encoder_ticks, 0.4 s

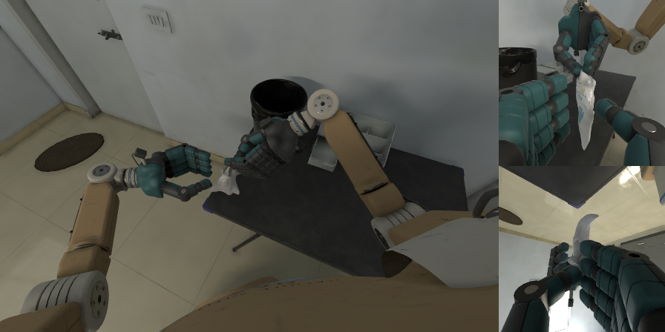R joints 10 25 107 78 -92 -150, 448 -135 983, 8 79 -60, -99 10 0, 0, tips 0 -13 180, 43 7 184, 14 7 184, -14 7 184, -43 7 184. L joints 27 5 57 91 -98 -6, 476 -23 946, -23 -97 -8, -97 23 4, 42, tips 0 36 180, 43 -32 184, 14 -32 184, -14 -32 184, -43 -32 184. Torso joints 599. Camera 88 -27 1488, 55 -20 -81, -35 -94 0
2164,2335,3270,2930,999,338,0,0,-13,180,43,7,184,14,7,184,-14,7,184,-43,7,184,2354,2106,2700,3083,932,1981,42,0,36,180,43,-32,184,14,-32,184,-14,-32,184,-43,-32,184,599

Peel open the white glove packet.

2128,2350,3212,3055,1082,245,0,0,14,165,43,-6,178,14,-6,178,-14,-6,178,-43,-6,178,2332,2099,2738,3088,934,2024,42,0,35,180,43,-32,184,14,-32,184,-14,-32,184,-43,-32,184,599
